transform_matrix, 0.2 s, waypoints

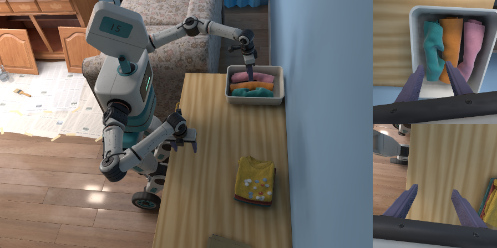R 366 -287 208, 1 14 -99, 100 0 1, 80. L 647 232 175, 11 -1 -99, -19 98 -3, 52. Base. Camera 630 -1085 1493, -17 58 -79, 98 14 -11
right matrix: 0.002 1.000 0.007 0.366 0.990 -0.003 0.139 -0.287 0.139 0.007 -0.990 0.208; gripper: 0.080
left matrix: -0.975 -0.194 0.105 0.647 -0.197 0.980 -0.011 0.232 -0.101 -0.032 -0.994 0.175; gripper: 0.052
base: 0.000 0.000 0.000

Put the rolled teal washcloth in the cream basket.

left matrix: -0.968 -0.180 0.172 0.667 -0.181 0.983 0.009 0.231 -0.171 -0.022 -0.985 0.161; gripper: 0.055
